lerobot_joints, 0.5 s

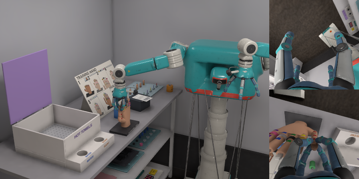R joints 103 5 125 92 82 74 143, 452 -482 150, 0 -1 -100, 79 -61 1, 12, tips 0 -12 123, 13 0 123, 0 13 122, -12 0 122. L joints 102 46 -70 83 -73 101 -30, 487 148 350, 0 0 -100, 0 -100 0, 126, tips 0 73 123, 73 0 123, 0 -73 123, -73 0 123. Torso joints 459. Base. Camera 2021 205 921, -87 -33 -36, -36 93 0
{"right_j1.pos": 103.5, "right_j2.pos": 5.2, "right_j3.pos": 124.7, "right_j4.pos": 92.4, "right_j5.pos": 82.2, "right_j6.pos": 74.0, "right_j7.pos": 143.0, "right_grip.pos": 10, "right_thumb_x.pos": 0.0, "right_thumb_y.pos": -12.4, "right_thumb_z.pos": 122.5, "right_index_x.pos": 13.3, "right_index_y.pos": 0.0, "right_index_z.pos": 122.7, "right_middle_x.pos": 0.0, "right_middle_y.pos": 13.4, "right_middle_z.pos": 122.0, "right_ring_x.pos": -12.5, "right_ring_y.pos": 0.0, "right_ring_z.pos": 122.5, "left_j1.pos": 102.1, "left_j2.pos": 46.3, "left_j3.pos": -70.2, "left_j4.pos": 82.5, "left_j5.pos": -73.4, "left_j6.pos": 101.3, "left_j7.pos": -29.8, "left_grip.pos": 100, "left_thumb_x.pos": 0.0, "left_thumb_y.pos": 72.7, "left_thumb_z.pos": 123.1, "left_index_x.pos": 72.8, "left_index_y.pos": 0.0, "left_index_z.pos": 123.1, "left_middle_x.pos": 0.0, "left_middle_y.pos": -72.8, "left_middle_z.pos": 123.1, "left_ring_x.pos": -72.8, "left_ring_y.pos": 0.0, "left_ring_z.pos": 123.1, "t1.pos": 459.2, "forward.pos": 0.0, "left.pos": 0.0, "turn_left.pos": 0.0}

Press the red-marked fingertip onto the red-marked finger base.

{"right_j1.pos": 103.4, "right_j2.pos": 5.3, "right_j3.pos": 124.6, "right_j4.pos": 92.2, "right_j5.pos": 82.1, "right_j6.pos": 74.2, "right_j7.pos": 143.1, "right_grip.pos": 0, "right_thumb_x.pos": 0.0, "right_thumb_y.pos": 3.3, "right_thumb_z.pos": 113.5, "right_index_x.pos": -9.8, "right_index_y.pos": 0.0, "right_index_z.pos": 108.7, "right_middle_x.pos": 0.0, "right_middle_y.pos": -9.3, "right_middle_z.pos": 108.3, "right_ring_x.pos": 11.1, "right_ring_y.pos": 0.0, "right_ring_z.pos": 107.7, "left_j1.pos": 102.2, "left_j2.pos": 46.1, "left_j3.pos": -70.2, "left_j4.pos": 82.3, "left_j5.pos": -73.4, "left_j6.pos": 101.4, "left_j7.pos": -29.9, "left_grip.pos": 100, "left_thumb_x.pos": 0.0, "left_thumb_y.pos": 72.7, "left_thumb_z.pos": 123.1, "left_index_x.pos": 72.8, "left_index_y.pos": 0.0, "left_index_z.pos": 123.1, "left_middle_x.pos": 0.0, "left_middle_y.pos": -72.8, "left_middle_z.pos": 123.1, "left_ring_x.pos": -72.8, "left_ring_y.pos": 0.0, "left_ring_z.pos": 123.1, "t1.pos": 459.1, "forward.pos": 0.1, "left.pos": 0.0, "turn_left.pos": 0.0}
